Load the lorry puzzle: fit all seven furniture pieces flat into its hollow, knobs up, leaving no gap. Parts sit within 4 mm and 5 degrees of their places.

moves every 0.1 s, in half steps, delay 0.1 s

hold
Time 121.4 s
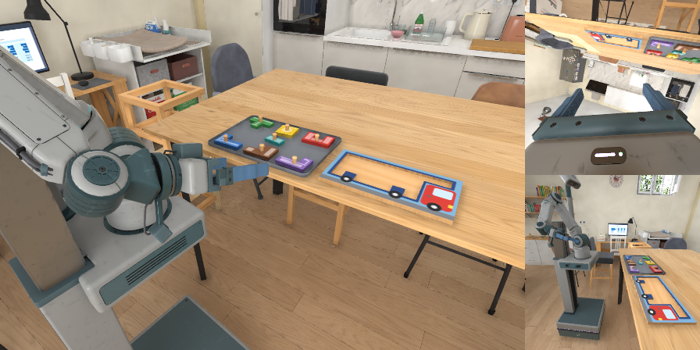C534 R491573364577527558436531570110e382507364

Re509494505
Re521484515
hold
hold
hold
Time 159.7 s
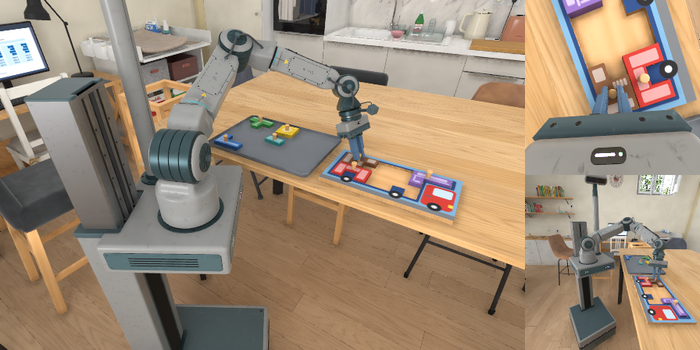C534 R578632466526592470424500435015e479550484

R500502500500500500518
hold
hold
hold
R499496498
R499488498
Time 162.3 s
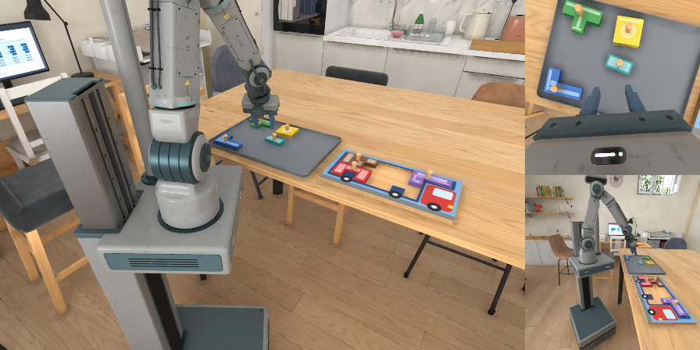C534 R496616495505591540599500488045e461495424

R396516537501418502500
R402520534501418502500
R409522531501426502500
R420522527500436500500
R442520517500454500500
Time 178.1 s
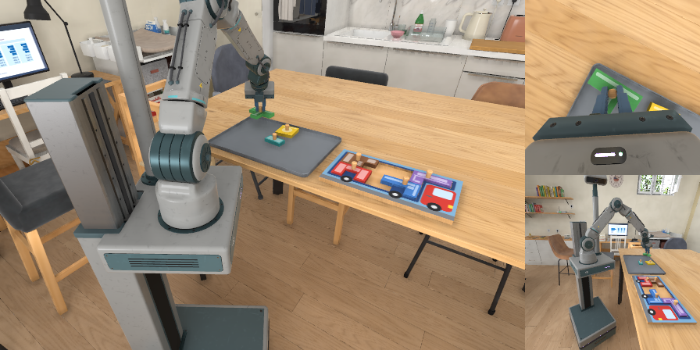C534 R498622549502590543600500496015e465516461

hold
R505494496500502500500
R512490488500506500500
R528484469500514500500
R545480451500522500500
R563474433500530500500e495472467
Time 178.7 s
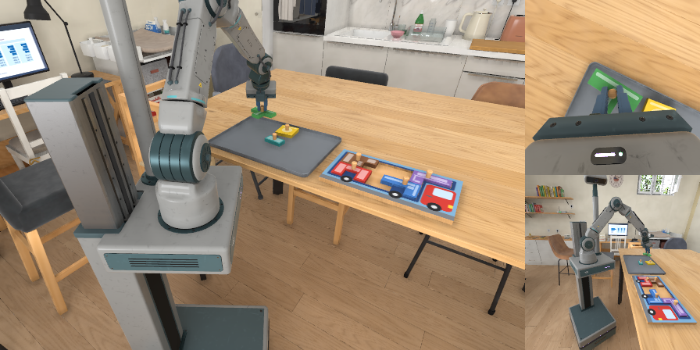C534 R502620545505590543599500489015e465513457

R575476419500534500500e494472466
R581482414500538500500
R583488413500538500500
R582494412500538500500
R582498412498538501500
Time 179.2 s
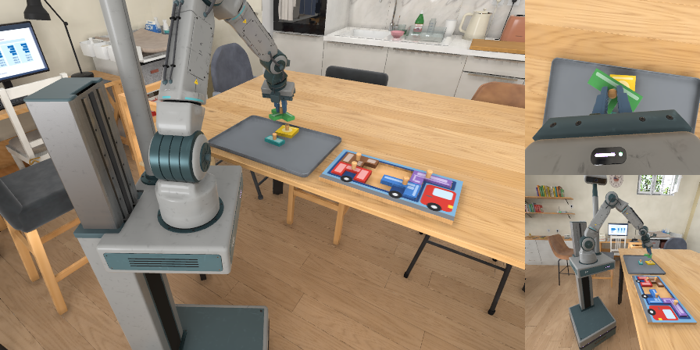C534 R522615524518590540591501458015e466507449

R582500412498540501500
R581500414500540500500
R581500412499538498500
R582500412499538498500e513504499
R582500412500538500500e515508505
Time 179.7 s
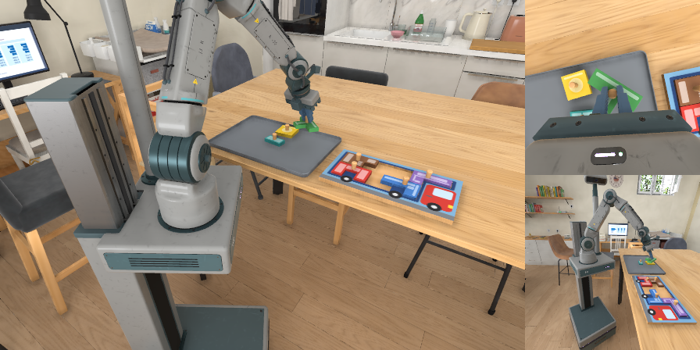C534 R545615501531590531570500428015e470506446

R581500412500538500500e520510507
R582500412500538500500
R582500412500540500500
R581504412500540500500
R581508414500538500500
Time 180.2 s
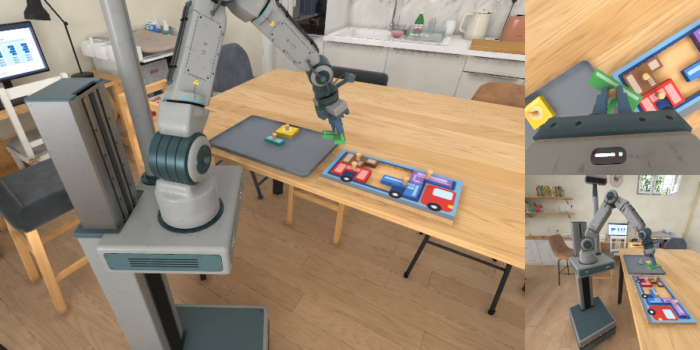C534 R567615478539590518540501408015e477509448

R581514412498538501500
R579518415499538498500
R569524426499532498500
R555526438500526500500
R534526462500516500500
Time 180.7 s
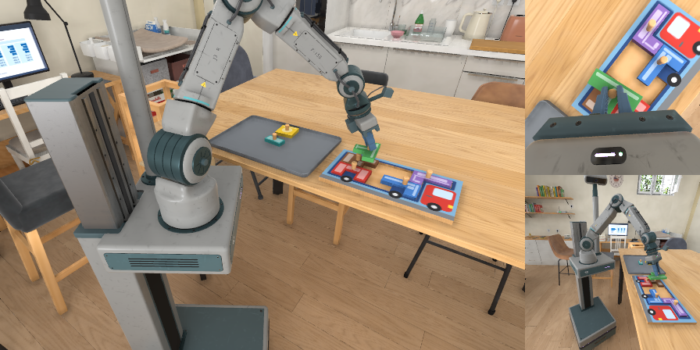C534 R587620456543590504509501400015e490517452

R516526482499508498500
R506524493499504498500e513516510
R501522497e509512507
R500516500e508506503
R498510501e506502500
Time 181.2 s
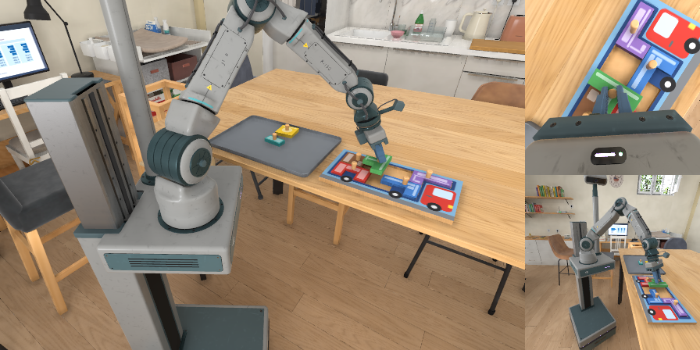C534 R590627452544590501502500400015e494521454

R500504500e502502499
Re500502500
hold
hold
R499500498
R499504498
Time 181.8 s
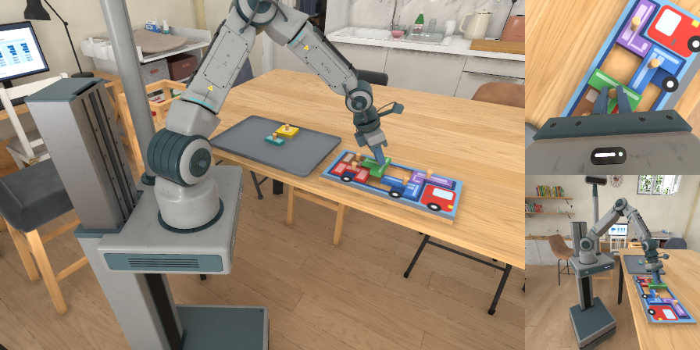C534 R590628453544590501502500400015e495521454

R501506497500498500500
R502508499
R500510500
R498510501
R499510498
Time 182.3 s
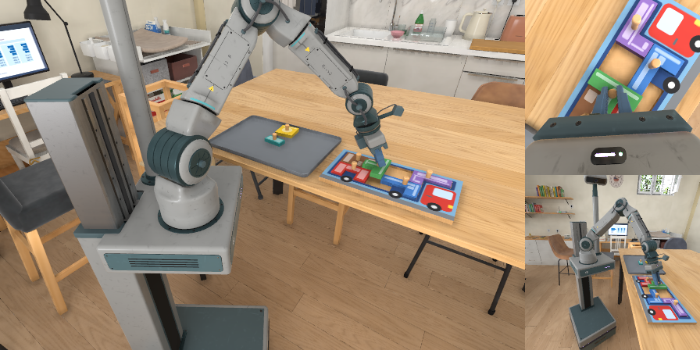C534 R590630452544590502503500400015e496521453

R501510497
R500510500
R498508501
R500506500
hold
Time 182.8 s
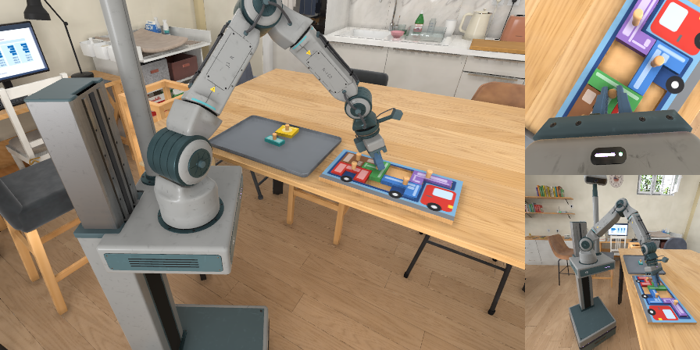C534 R590632452544590502503500400015e497522453

hold
hold
R498500501500500500518
hold
hold
hold
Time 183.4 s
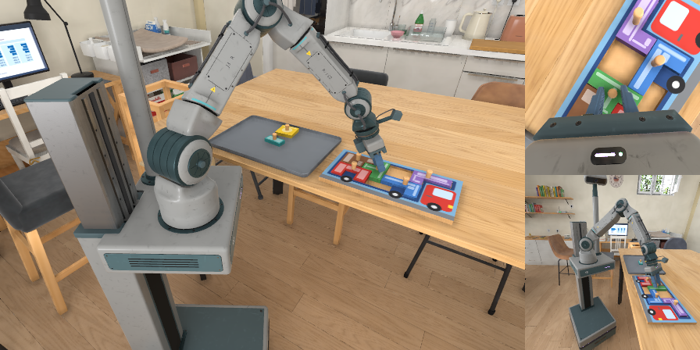C534 R590632452544590502503500400033e497522453

hold
R500494500
R500484500
R497472503
R491464510500496500500
R475456528500492500500
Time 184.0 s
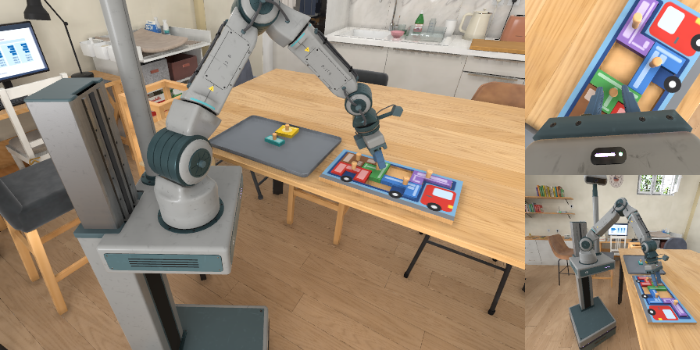C534 R590627453544590502504500400033e494520453

R456454546500486500512
R437454567500480500500
R422460584500476500500e425468503
R417470591500474500500e426474505
R414480594500472500500e434480503
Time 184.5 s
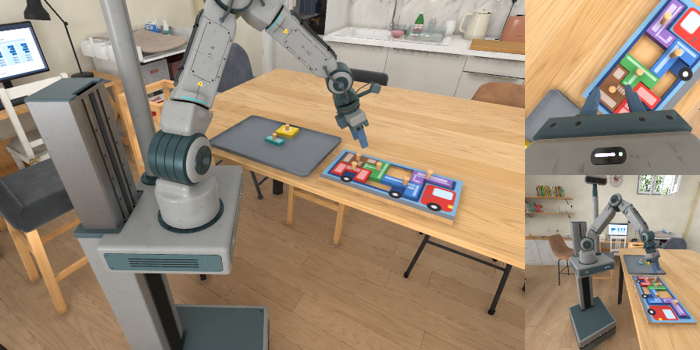C534 R573616472543590510523500403045e477512453

R415490594501472502500
R415496594501474502500
R415504594500474500500
R414506594500472500500
R415510594500472500500
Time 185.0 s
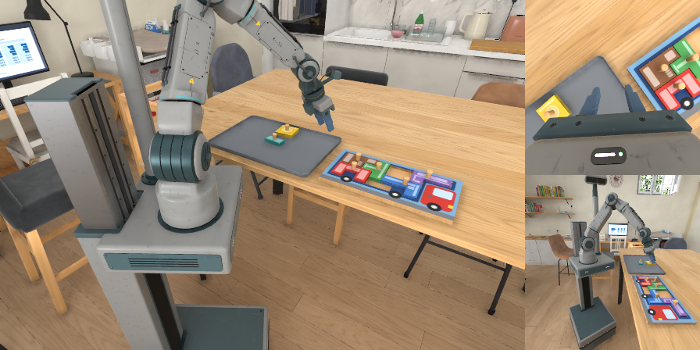C534 R550616496539590521546500411045e464509454

R415512594500472500500
R415518594500472500500
R417520591500474500500e469516524
R428520577500478500500e473518524
R442518563501482502500e482514520
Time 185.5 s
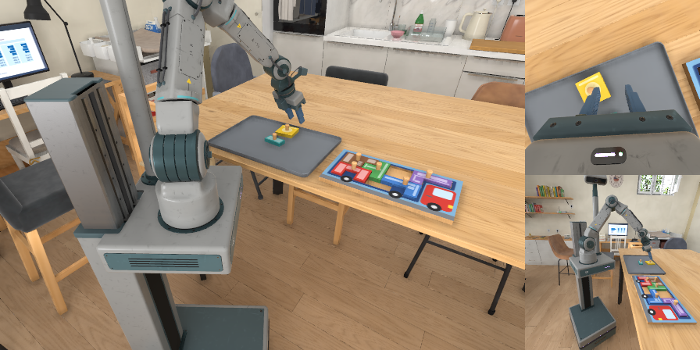C534 R528620520533590529566500425045e455513459

R462518540501488502500
R482514520502494499500
R494512507
R498508501500498500500
hold
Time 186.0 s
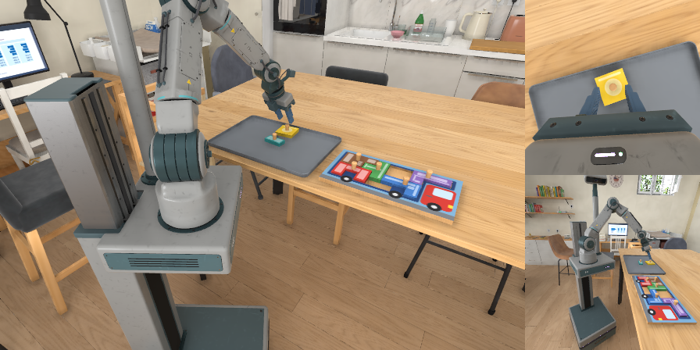C534 R522624526531590531570500429045e454515462

hold
hold
R503506501
R503514503
R507522506
R507526506500500500495
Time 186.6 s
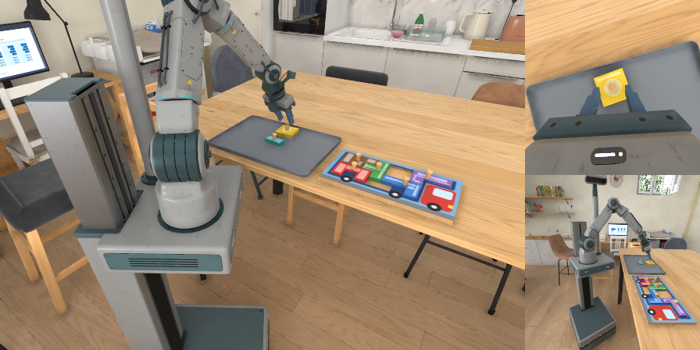C534 R523626526531590531571500429045e456516463

R509530505
R507528506500500500490
R503518503
R500510500
R499504498
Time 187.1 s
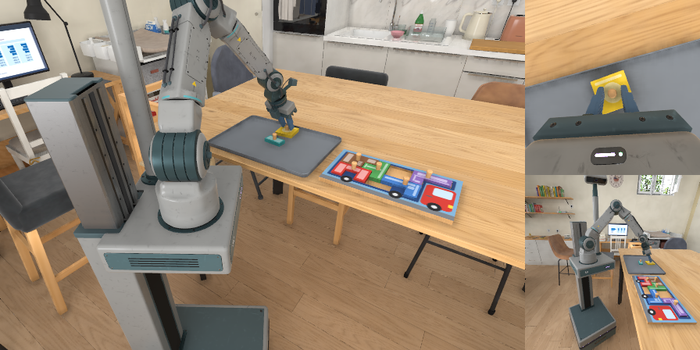C534 R524633528531590531571500429030e459519466

hold
hold
R500500500500500500478
hold
hold
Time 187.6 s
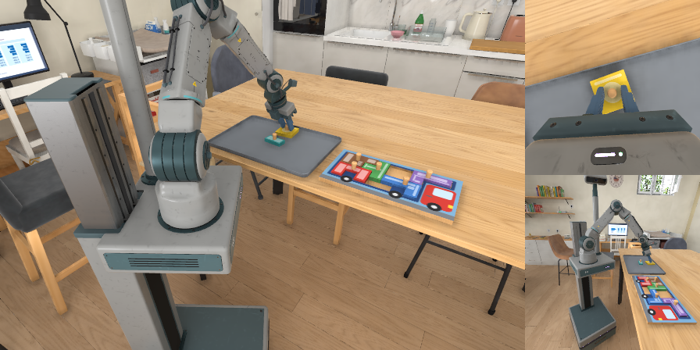C534 R524633528531590531571500429016e459519466

hold
R500498500
R500492500
R500480500
R499464498
R499454498
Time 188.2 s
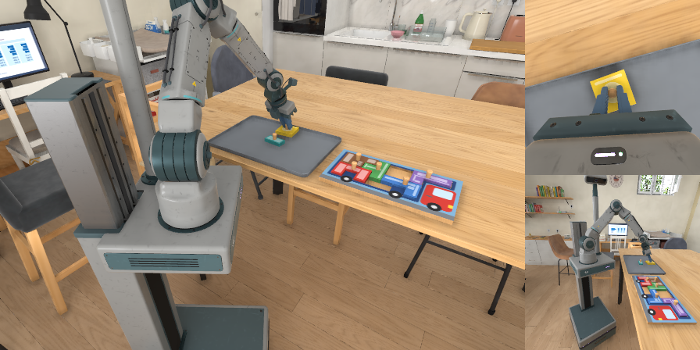C534 R524630528531590531571500429015e458517465

R499458498
R500468500
R502482499
hold
hold
